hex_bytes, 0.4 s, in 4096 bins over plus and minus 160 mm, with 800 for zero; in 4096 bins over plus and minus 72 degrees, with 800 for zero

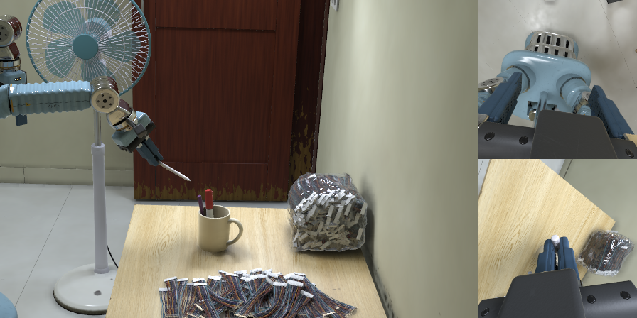R -188 679 1746, 51 82 26, 58 -55 60, 8. L -572 604 1826, 0 100 0, 72 0 -69, 94. Camera 1571, 1 36 93, 100 -4 0

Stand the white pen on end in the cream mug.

4DF9AF71271889BB29FF57FE8057FF800800800000
